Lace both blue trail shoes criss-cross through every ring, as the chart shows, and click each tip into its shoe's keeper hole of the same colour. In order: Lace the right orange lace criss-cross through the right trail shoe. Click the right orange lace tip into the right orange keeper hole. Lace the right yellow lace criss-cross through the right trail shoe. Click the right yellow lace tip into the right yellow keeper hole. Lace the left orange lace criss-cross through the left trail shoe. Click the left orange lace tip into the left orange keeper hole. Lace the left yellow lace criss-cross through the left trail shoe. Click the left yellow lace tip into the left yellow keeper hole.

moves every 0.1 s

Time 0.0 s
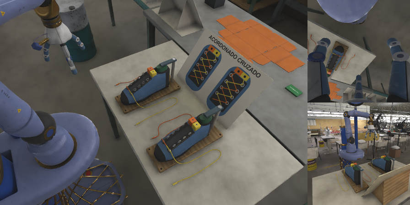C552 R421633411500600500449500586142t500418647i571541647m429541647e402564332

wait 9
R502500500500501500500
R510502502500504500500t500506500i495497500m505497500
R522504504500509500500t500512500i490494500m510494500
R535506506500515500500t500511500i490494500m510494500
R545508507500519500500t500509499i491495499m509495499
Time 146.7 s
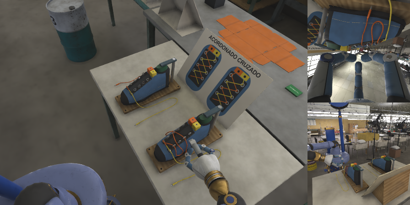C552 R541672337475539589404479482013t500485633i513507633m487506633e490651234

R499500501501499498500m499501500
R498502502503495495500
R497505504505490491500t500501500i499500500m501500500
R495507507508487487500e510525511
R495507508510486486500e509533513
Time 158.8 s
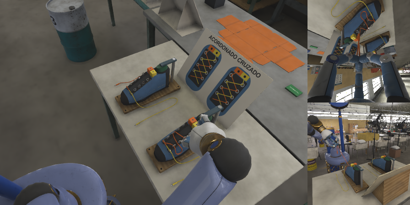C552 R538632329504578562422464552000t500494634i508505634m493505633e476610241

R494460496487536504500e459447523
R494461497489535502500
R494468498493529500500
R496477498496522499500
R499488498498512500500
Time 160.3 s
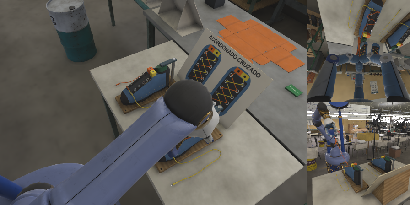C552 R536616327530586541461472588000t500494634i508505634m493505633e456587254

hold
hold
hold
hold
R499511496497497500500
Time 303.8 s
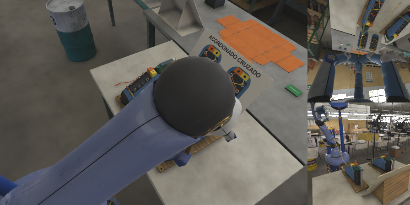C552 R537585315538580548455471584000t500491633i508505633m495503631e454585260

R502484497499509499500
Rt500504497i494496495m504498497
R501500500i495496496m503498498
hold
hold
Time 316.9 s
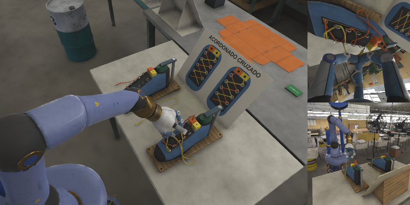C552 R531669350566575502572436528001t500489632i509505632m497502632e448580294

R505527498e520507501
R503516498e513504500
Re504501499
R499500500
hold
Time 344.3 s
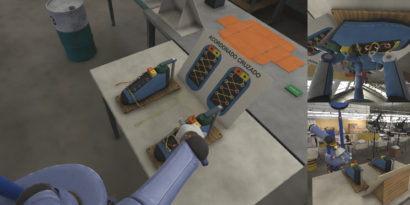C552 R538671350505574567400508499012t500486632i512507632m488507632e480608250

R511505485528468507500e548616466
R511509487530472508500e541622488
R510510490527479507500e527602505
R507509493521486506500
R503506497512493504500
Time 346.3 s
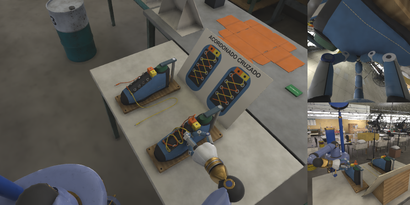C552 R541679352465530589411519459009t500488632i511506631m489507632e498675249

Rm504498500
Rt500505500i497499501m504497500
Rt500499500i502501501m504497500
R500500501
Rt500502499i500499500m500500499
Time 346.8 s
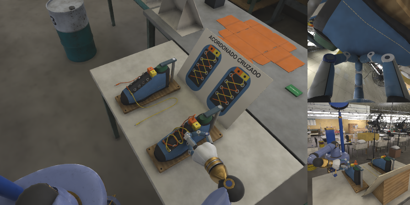C552 R541678352465530589411519459003t500489633i509506632m494504632e498675249

Rt500505498i496497498m502499498
Rm503498498
Rt500504498i496497498m503498498
hold
hold
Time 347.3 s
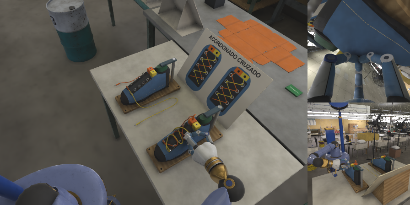C552 R541678352465530589411519459001t500491633i508505632m494504632e498675250

hold
hold
R503501496
R507500490
R509493484t500505497i496497497m504498497e500500500
R509484481m505497497e500494498
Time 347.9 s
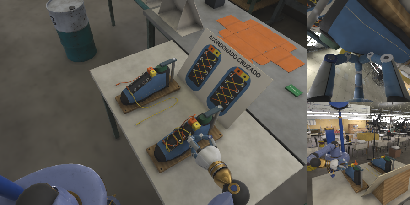C552 R544677347465530589411518459001t500491633i508506632m495503631e498675250

R508476477499501501500t500503498i497497498m502498498e500485494
R508470474496502502500i497497498m501499499e499478492
R505466476490505506500i497497497m502499498e499469491
R502463483484509511500e498458489
R498461489480514514500t500503498i496496497m503498498
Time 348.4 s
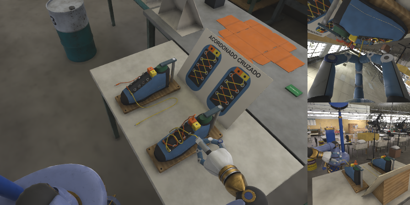C552 R546660336470541586406502466001t500492633i508506632m495504631e498662245

R497462493477518516500t500504498i495496497
R496463495477521516500t500504497i495496496m504497497
R495462496477523515500t500505496i494495495
R494462496479524514500i493495495m505497496
R495462496480526513500
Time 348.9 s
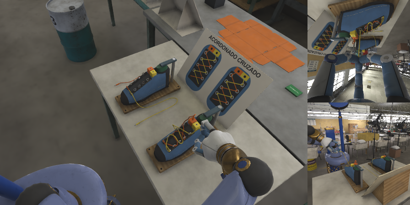C552 R544642333487567573405470511000t500492633i507506632m495503631e491631244

R495462495481528512500t500506497
R495463496483530510500
R495463496485531509500
R495463496486532507500e475457524
R495463497487532506500
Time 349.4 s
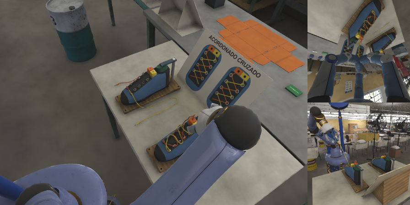C552 R542623331509585552434466567000t500492633i507506632m495504631e478604253

R495465497489531504500
R495471498492526502500
R497480498495519500500
R499489499498511500500
Rt500505497i494494495m505497497
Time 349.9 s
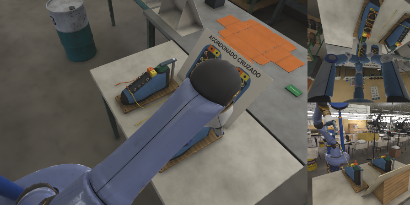C552 R541612329522590537463472589000t500492633i507506632m495504631e469592263

Rt500504497i495495496m504497497
hold
hold
Rt500503498i497496497m502498498
hold
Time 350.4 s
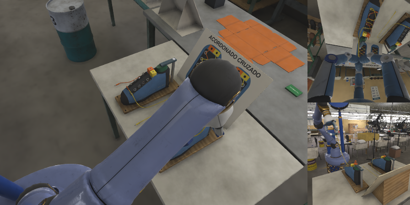C552 R541612329522590537463472588000t500492633i508506632m495503632e468592263

hold
hold
hold
hold
hold
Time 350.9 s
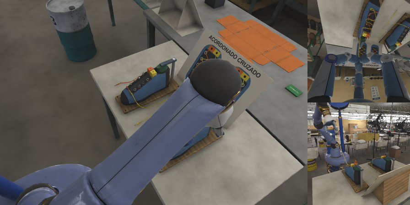C552 R541612329522590537462472588000t500492633i508506632m494503632e468592263

hold
hold
R503514502499501501500
R507529504497503501500
R511546506496505501500
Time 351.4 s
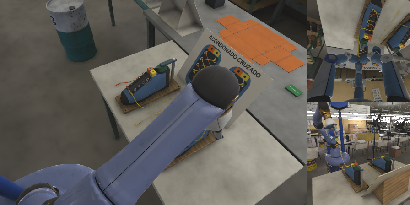C552 R543620330522591534465474590000t500492633i508506632m494503632e469593263

R513558507496507502500i496496496m503498498e509508495
R515565508496508502500t500504498i495496496e514511497
R516568509496508501500i494496495m504497497e516512502
R515567509495507501500t500505497i494495495m505497496e517513506
R515569508495507501500i493495495e520515510
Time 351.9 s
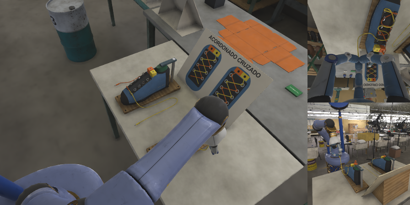C552 R551655334522595524478481596000t500492633i508505632m495503632e477599263

R516568509495508500500t500506496i493494494m506496495e522516513
R515568508496508500500
R510567505496507500500
R505566498497506500500
R494560488498504499500
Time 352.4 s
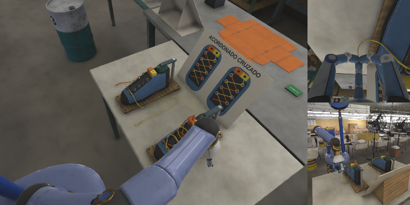C552 R556690336523596515490487599000t500492633i508505632m495503632e487608270

R485553479499502499500e502506487
R481540478
R481530481
R480520484
R479513486t500504498i495496496m504498498
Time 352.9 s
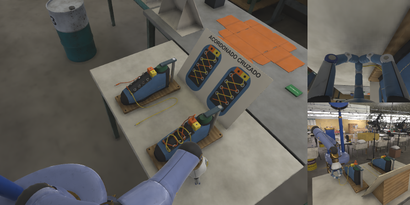C552 R547707326524596514491488599000t500492633i508505632m495503632e486608264

R480509488
R483507490500500501500
R489504494t500504497m504497497
hold
Rt500505496i494496495
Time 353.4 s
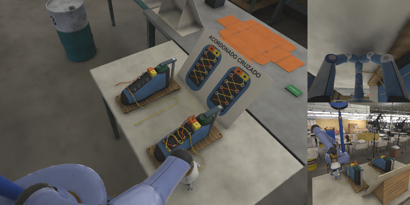C552 R541710323524596514491488599000t500492633i508505632m495504632e482605262

hold
Rt500504497i495497496m503498498
Rt500501499i498499499m501499499
Rt500499500i501500500m499500500
Rt500497500i502501500m498501500
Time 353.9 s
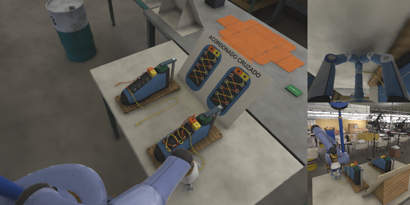C552 R541710323524596514491488599002t500491633i508506633m494504632e482605262

Rt500493500i506503500m493504500
Ri505502500
Rt500496499m495503501
hold
R500499500
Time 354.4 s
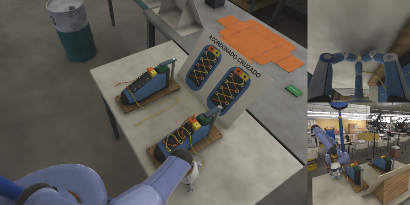C552 R541710323524596514491488599014t500484632i513508633m487508632e482605262

R501494500500501501500
R502488500500504502500
R504490501499511506500
R507495502498519510500e512510509
R510500502497525514500e518515515
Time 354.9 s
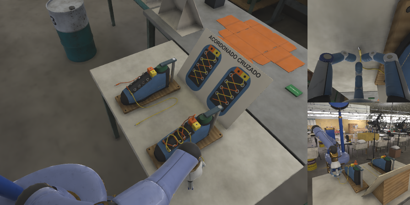C552 R543706323515598508512490599015t500484632i514508633m487508632e484606263

R511501502496528514500e519516520
R509501503496525512500
R507501502496520509500
R504501500497511505500
hold
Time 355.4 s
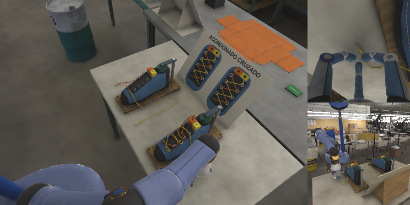C552 R546707324500600500545500589015t500484632i514508633m487508632e491612272

R500500500
hold
hold
hold
R498505502500496500500
R496510504500493500500
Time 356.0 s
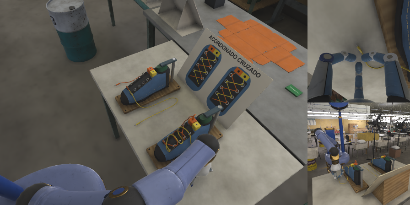C552 R546708324500600500543500590015t500484632i514508633m487508632e492613272

R495512504500494500500
R496511503500496500500
R498507501
hold
hold
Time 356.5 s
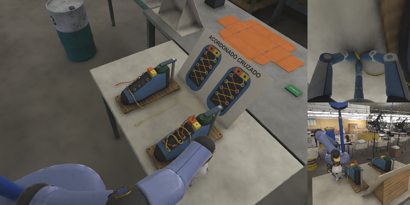C552 R544712325500600500537500593015t500484632i514508633m487508632e493614273

hold
R500501500
R500502500
R500503500
R500503500
R500503500
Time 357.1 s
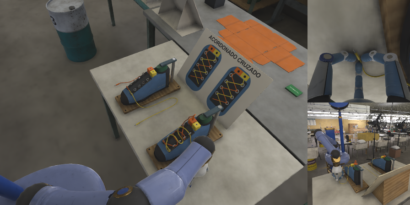C552 R544713325500600500537500593014t500484632i513508632m487508632e493615273

R500500500
Rm499500501
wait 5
Rt500502500i498499500m502499500
Rt500505500i496498500m504498500
Ri496498500
R500501499t500504500i496498500m504498500
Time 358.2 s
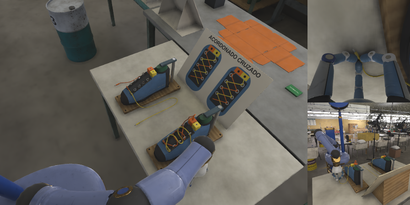C552 R544713325500600500537500593008t500488632i511506632m490506632e493615273

Rt500504500i496498500m504498500
Rt500504500i500500501m504498500
Rt500499500i501500500m504497500
R500501500m504497500
Rm505497500
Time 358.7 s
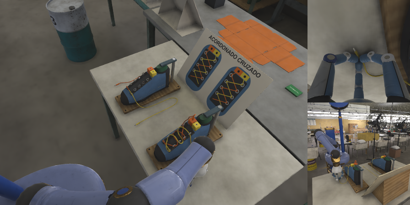C552 R544713325500600500538500593003t500490633i510506633m495503633e493615273

Rm505497500
Rm503499500
R500501500t500503498i496498498m503499497
Rt500505497i493497496m505497495
Rt500506497i492496495m507496494
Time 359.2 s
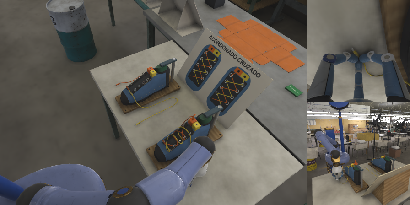C552 R544713325500600500537500593001t500490632i510505632m496502633e493615273

Rt500505497
Rt500505497
hold
R500499500
R500494500t500504498i494497496m506497495
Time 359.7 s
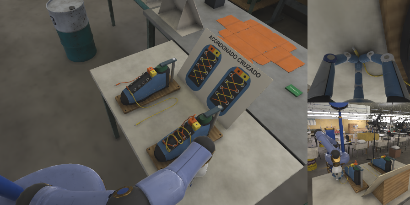C552 R544713325500600500537500593000t500491632i509504632m496501633e493615273

R500488500t500503498i495498497m505498496
R500481500t500501500i497499499m503499498
R500478500
R500484500
Rt500502499
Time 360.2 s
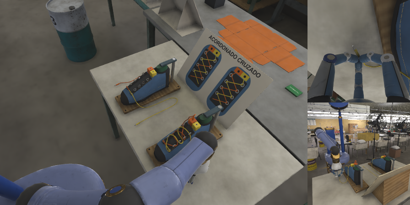C552 R544705325500600500537500593001t500490633i509505633m496502633e490611272

hold
hold
R500495500
R500489500
R501483501503497499500
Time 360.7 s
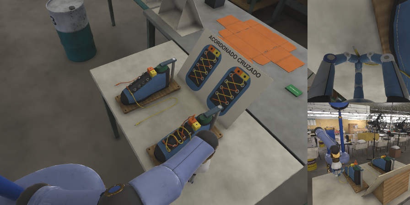C552 R544703325500600500538500593001t500490633i509505633m496502633e490610272

R503479501506494499500
R505471501509490498500e492496481
R507462503513485496500
R508457504516482495500
R508455507519481493500i497498498m504498497
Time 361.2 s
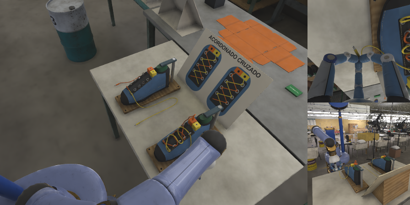C552 R547686327504598519517481597001t500490633i509505633m496502633e485607263

R507457512522482491500
R504460517526482489500t500503498i496498497m505498496e494515461
R502465523529483487500e497525458
R501469527531485485500m505497496e500534459
R500473531533488483500
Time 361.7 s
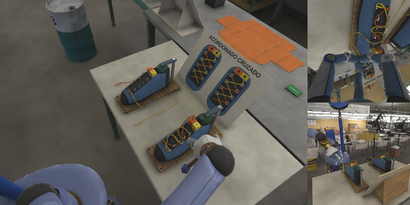C552 R549665338511578561480441578000t500491632i509505633m496502633e482615244

R499475532534489483500
R499479532532491483500
R498485532531493483500
R497497528527496487500
R497509524522499492500
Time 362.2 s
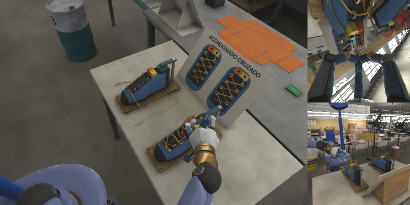C552 R549655354516532593450421536000t500491632i509505633m496502633e487643233

R497515520518500496500
R497514516514500498500
R498509509508500499500m505498497
Rt500502499i497498498m504498498
R499501501501500500500
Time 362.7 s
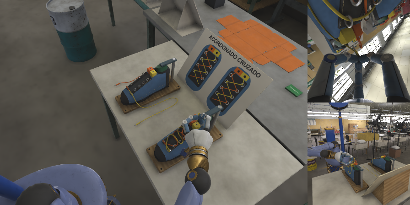C552 R548660361517512598447418520000t500491632i509505633m496502633e490662234

R500500500
hold
hold
hold
R501502501
R501503501
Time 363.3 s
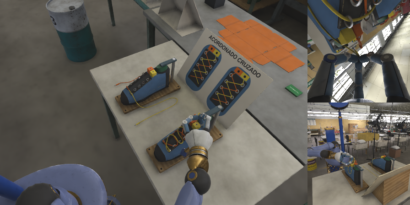C552 R548660361517512598447417519000t500490633i509505633m496502633e490663234

R501504501
R501504500
R500504500
R500503500
R500503500
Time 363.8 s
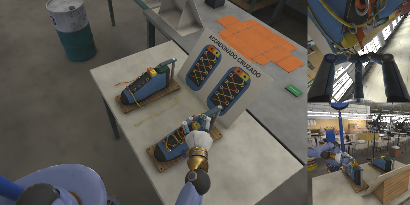C552 R549662361517512598447417519000t500490633i509505633m496502633e490664234

R500503500
R500503500
R500504500
R500500500
Rm504497497
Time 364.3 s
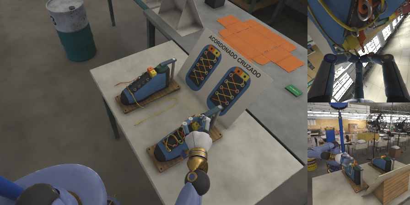C552 R549663361517512598447417519001t500491633i509506633m496503634e490665234

hold
hold
hold
hold
R500497500
R500495500
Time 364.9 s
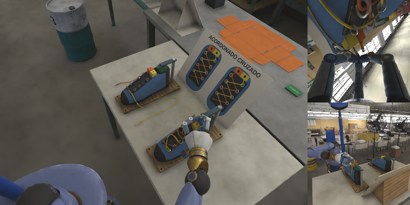C552 R549662361517512598447417519000t500491633i509505633m496502633e490665234

hold
hold
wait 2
R500501501
R500502502
R500503501
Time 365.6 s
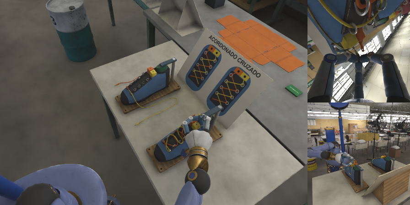C552 R549662362517512598447417519000t500491633i509505633m496502633e490664234

R500504500
R500504500
R499503500
R500499500
hold
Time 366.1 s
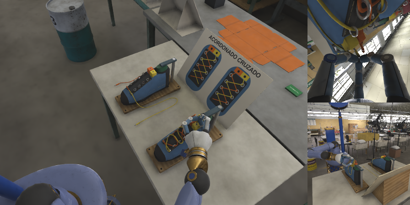C552 R549663361517512598447417519000t500491633i509506633m496502633e490665234

hold
hold
hold
hold
R500498500500499499500
R500496500
